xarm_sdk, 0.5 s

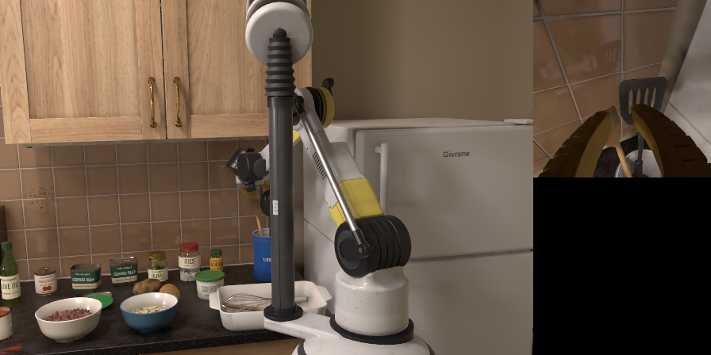R 549 649 298, 81 31 -50, 45 -88 17, 28. Camera -989 -427 625, 82 55 -15, 56 -83 -2
arm.set_servo_cartesian([548.7, 649.0, 298.1, 161.0, -58.3, 43.3])
arm.set_gripper_position(215)

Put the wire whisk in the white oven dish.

arm.set_servo_cartesian([515.3, 662.5, 272.8, 149.5, -53.9, 42.2])
arm.set_gripper_position(166)
